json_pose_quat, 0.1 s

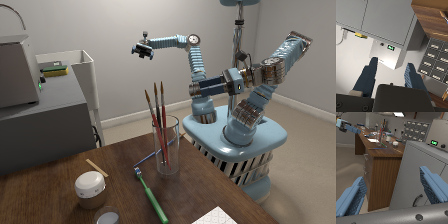R 373 -313 161, 42 90 -7, 85 -37 37, 94. L 381 295 140, 84 -50 -23, 48 87 -13, 50. Camera 789 877 391, -38 -82 -43, -89 44 -5
{"right": {"position": [0.373, -0.313, 0.161], "rotation": [0.250, -0.532, -0.502, -0.635], "gripper": 0.094}, "left": {"position": [0.381, 0.295, 0.140], "rotation": [0.586, 0.158, 0.769, -0.203], "gripper": 0.050}}

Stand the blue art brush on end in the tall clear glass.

{"left": {"position": [0.406, 0.302, 0.128], "rotation": [0.557, 0.104, 0.809, -0.156]}}
